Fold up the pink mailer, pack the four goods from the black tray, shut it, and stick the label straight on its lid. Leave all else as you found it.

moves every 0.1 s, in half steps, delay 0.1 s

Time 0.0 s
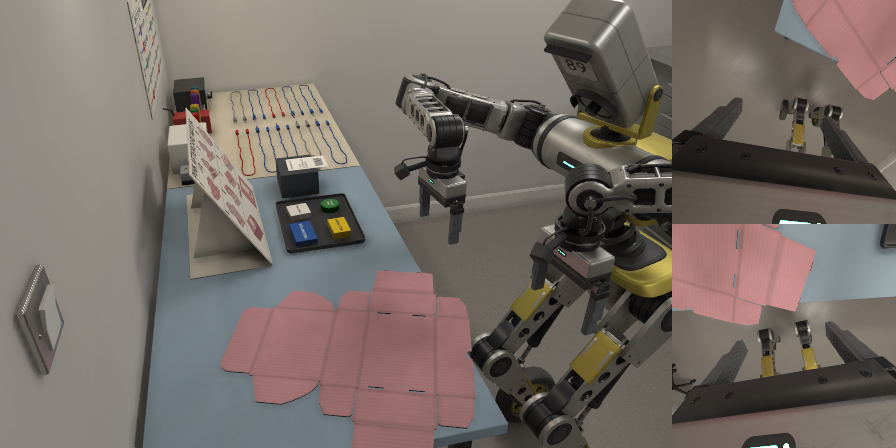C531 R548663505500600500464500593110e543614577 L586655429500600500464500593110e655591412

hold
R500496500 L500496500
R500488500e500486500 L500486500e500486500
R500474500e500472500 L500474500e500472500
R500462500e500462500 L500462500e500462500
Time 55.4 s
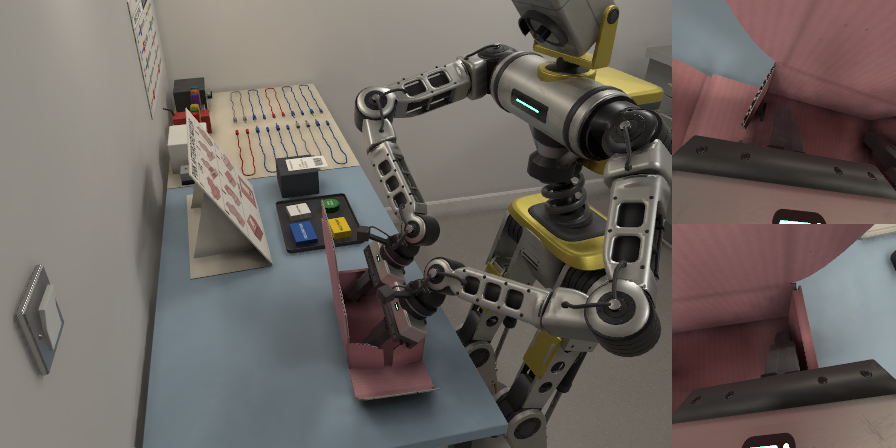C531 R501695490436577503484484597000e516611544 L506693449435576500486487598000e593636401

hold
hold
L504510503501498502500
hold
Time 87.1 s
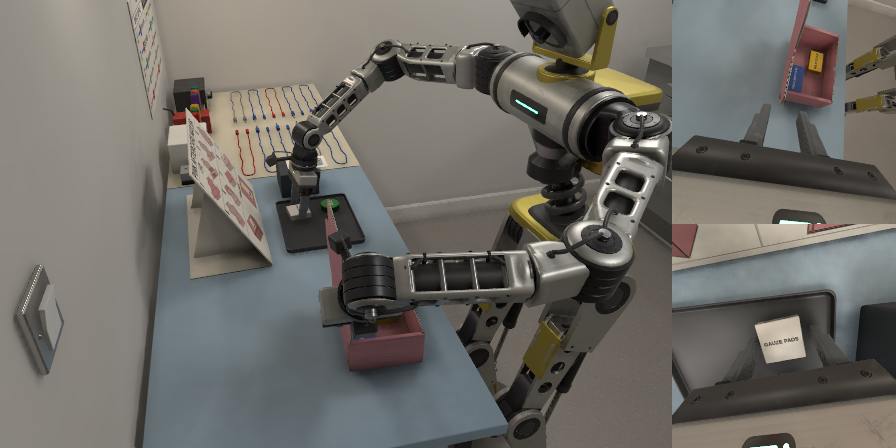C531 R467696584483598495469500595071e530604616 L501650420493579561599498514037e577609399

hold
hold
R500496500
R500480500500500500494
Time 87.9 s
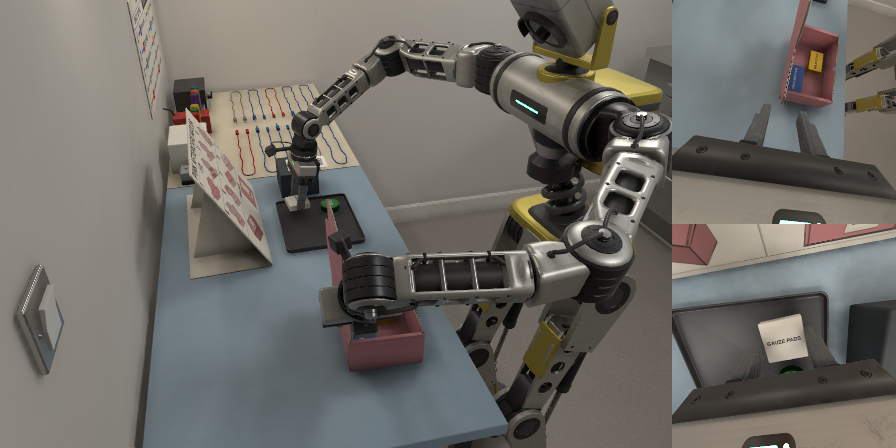C531 R467687584483598494469500595054e533601619 L501650420493579561599498514037e577609399

hold
hold
hold
R523494460500502500500
R548486421500506500500
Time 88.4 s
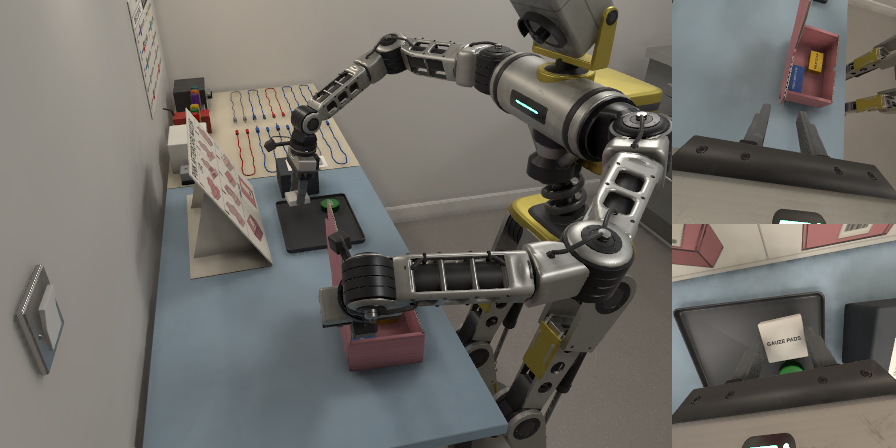C531 R467686584483598495469500595054e533600619 L501650420493579561599498514037e576609399

R558482406500506500500e492484493
R559484408500506500500
R559484408499506498500
R559484408499506498500
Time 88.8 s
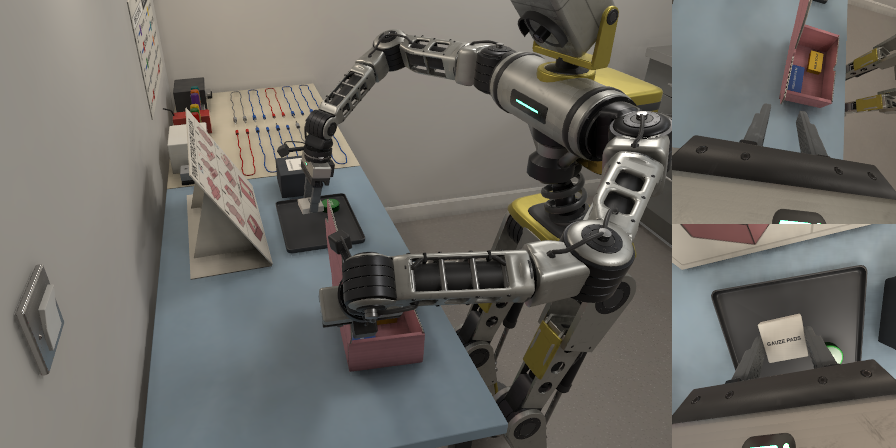C531 R479682566483598496473500596054e532598618 L501649420493579561599498514037e577609399

R559484408500506500500
R560486407500508500500e462496457
R559484408499508498500e462494448
R556484407499506498500e461496442
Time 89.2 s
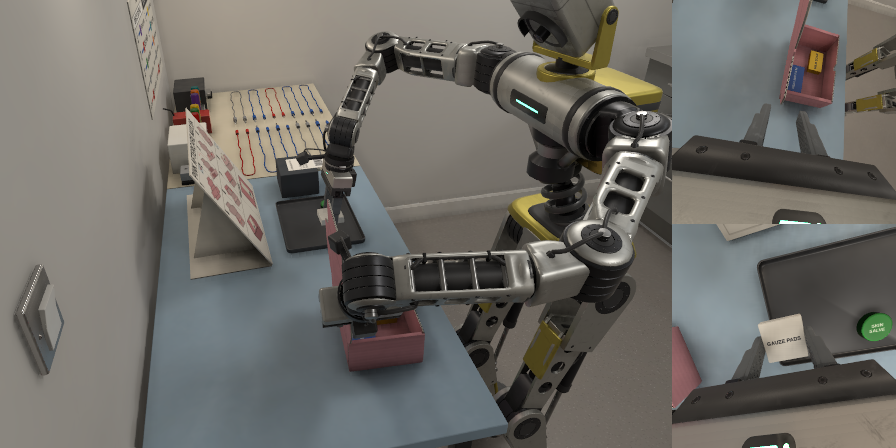C531 R493679544483598497478500598054e524597607 L501650421493579561599498514037e576609399

R558484406500506500500e460496433
R559484408500506500500e462498423
R559482408500506500500e464500419
R556484407499506498500e470498409
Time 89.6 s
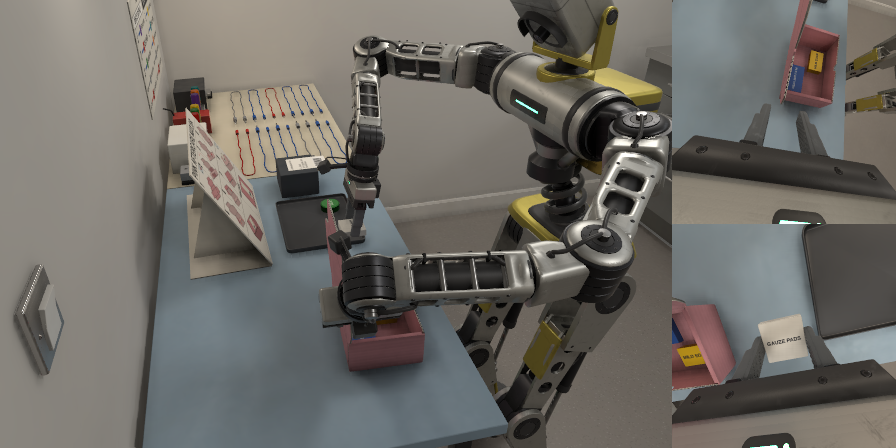C531 R504676526483598497482499598054e517597596 L501650420493579561599498514037e576609399

R544490402499504498500
R530496397
R519498394
R515500391
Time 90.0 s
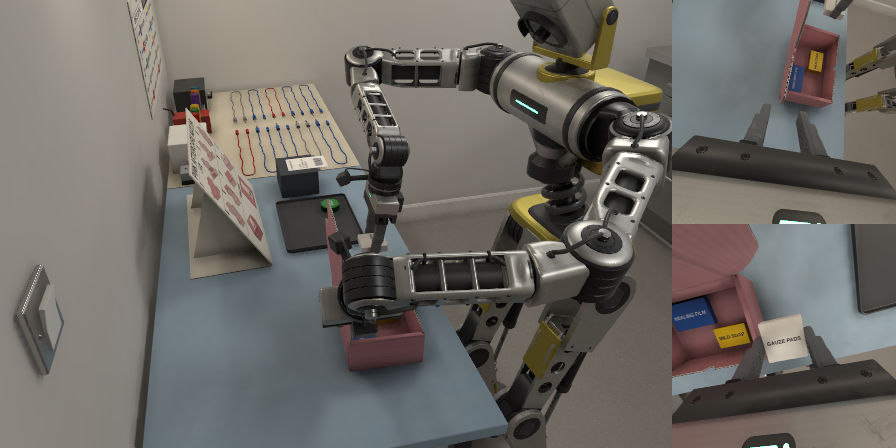C531 R514673505483599498485500599054e512597575 L501650420493579561599498514037e577609399

R515502391498500501500e505508394
R517502390e513506396
R514500389e522510399
R513502392e530516401
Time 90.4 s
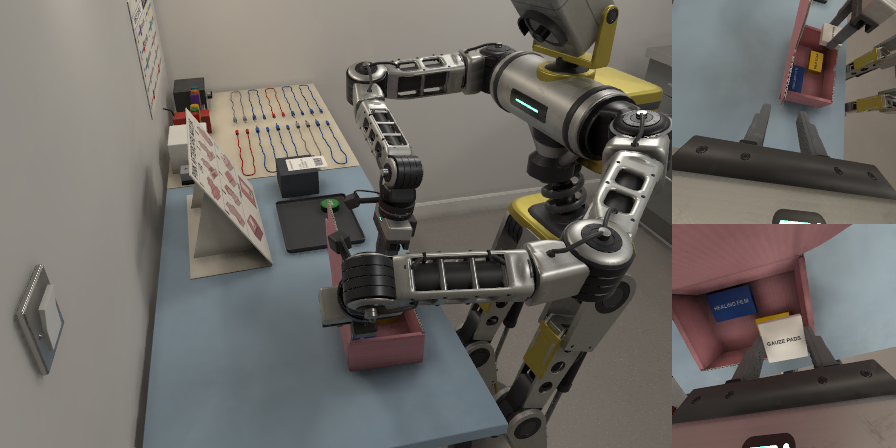C531 R518673479483599498486500599054e514600546 L501649420493579561599498514037e576608399

R512510402e535518410
R511520416
R506546449
R501570481
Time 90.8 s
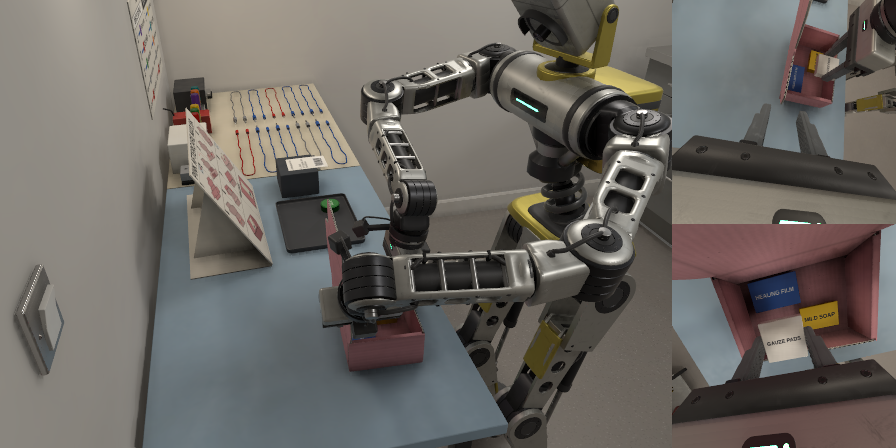C531 R521677459483599498486500599054e522606529 L501650420493579561599498514037e577608399

R497578499
R497570502
R498552501
R500536500e507512492
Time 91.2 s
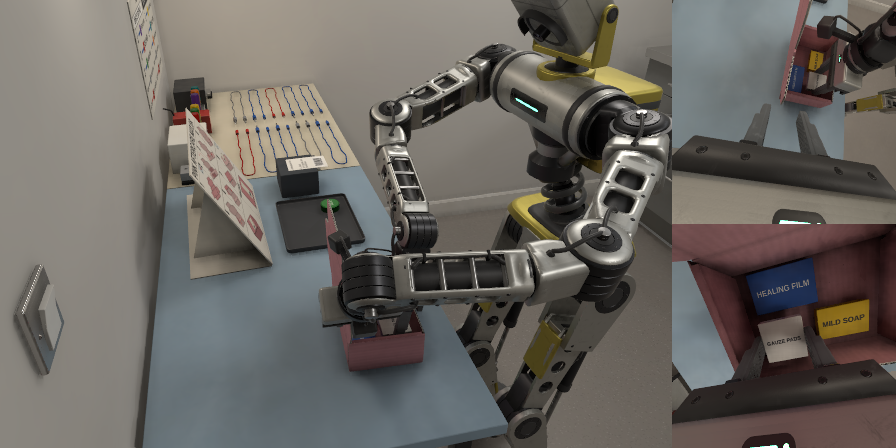C531 R521691458483599498485500599054e524613528 L501650421493579561599498514037e576608399

R498522501e503506494
R500510500
R501504502
R500502500500502500510
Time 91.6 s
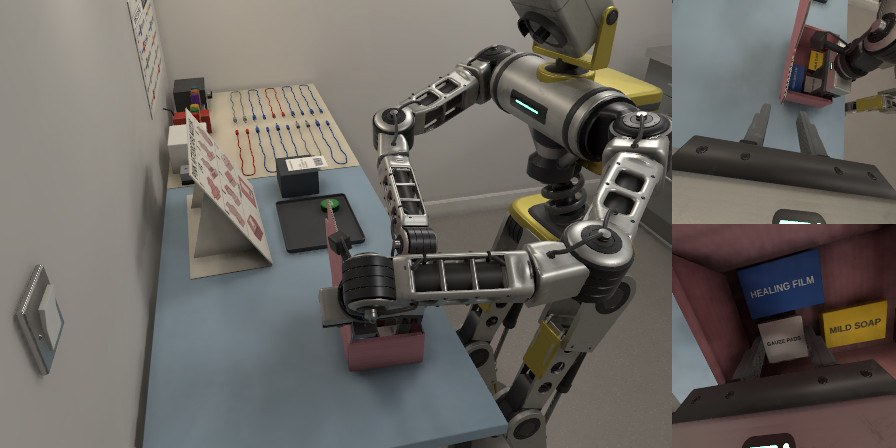C531 R521696458483599497485500599054e525616527 L501650420493579561599498514037e577609399

R500500500500502500506
R500500500
hold
hold
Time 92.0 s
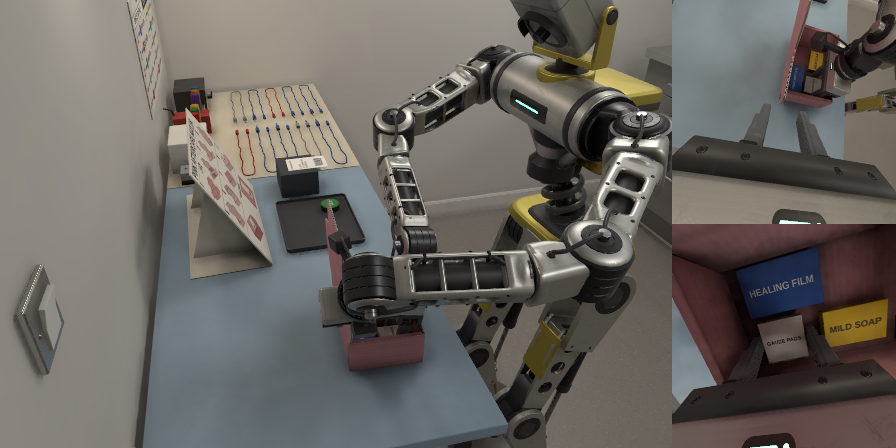C531 R521696458483599497486500599060e525616527 L501650420493579561599498514037e577609399

hold
R500470500
R498436501
R499412503
R498408508e481444515
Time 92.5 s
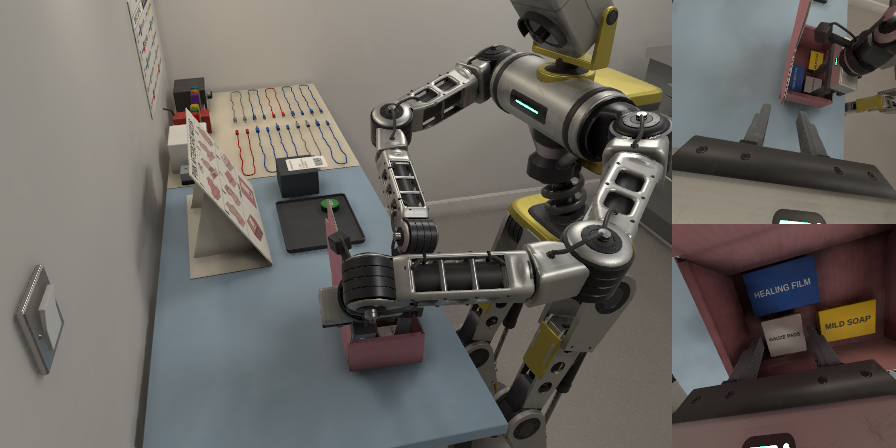C531 R521690458483598497486500599060e524612528 L501650420493579561599498514037e577609399

R494424531
R488450557
R482480583
R479496598501500502500
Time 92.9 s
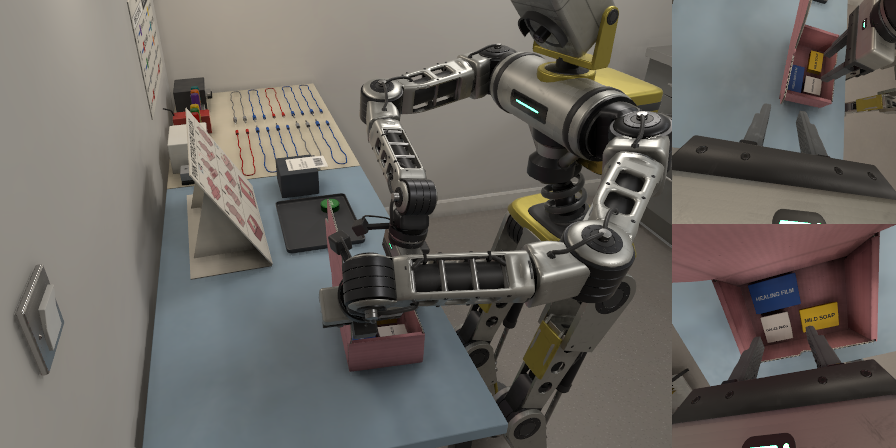C531 R520674465483598497486500599060e518602536 L501650420493579561599498514037e577609399

R476502605e473484600
R477504607e481486598
R477506607e487488601 Le500502500
R479504606e495488603
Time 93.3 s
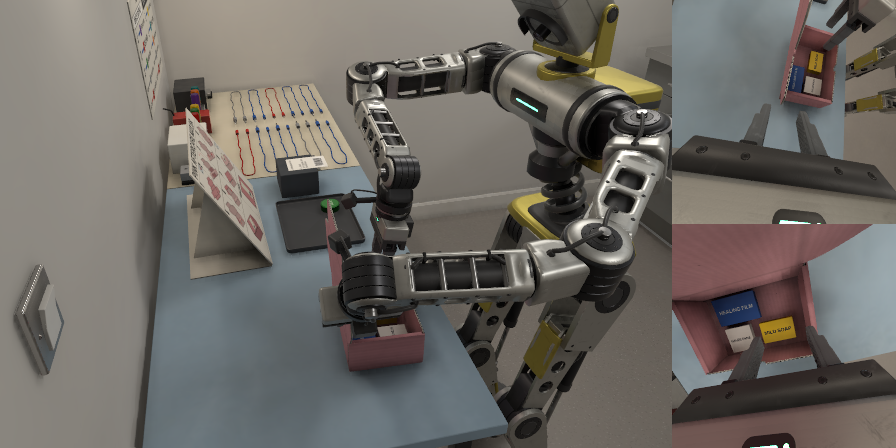C531 R514674490482598497486500599060e511599562 L501650420493579561599498514037e577609399

R476502605
R479504606501500502500
R477506607
R476508605501500502503e527494602
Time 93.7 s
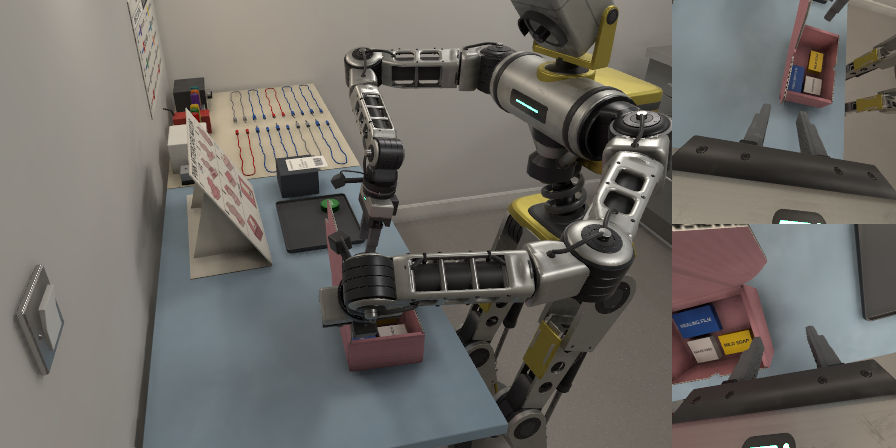C531 R509674510481598497486500599060e512598579 L501650420493579561599498514037e577609399

R473510604e537490596
R473510604
R473512604
R475512603501500502500
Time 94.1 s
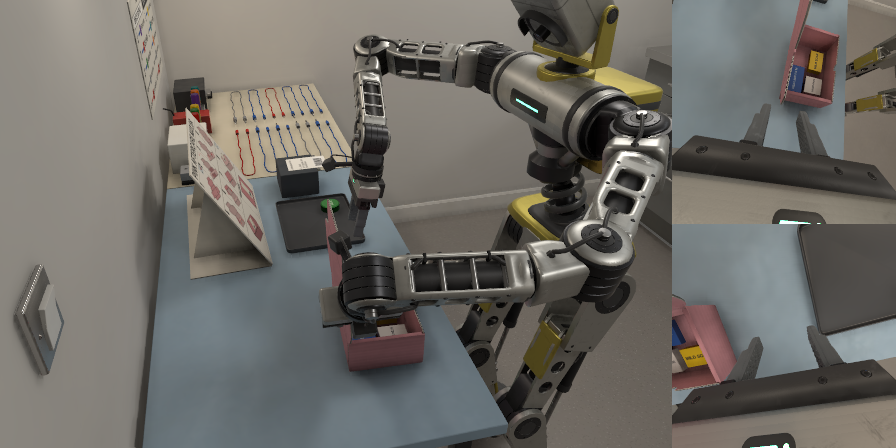C531 R504676532480598497486500599063e520596601 L501650420493579561599498514037e576609399

R473510604
R474510606501500502503
R474510606
R473512604
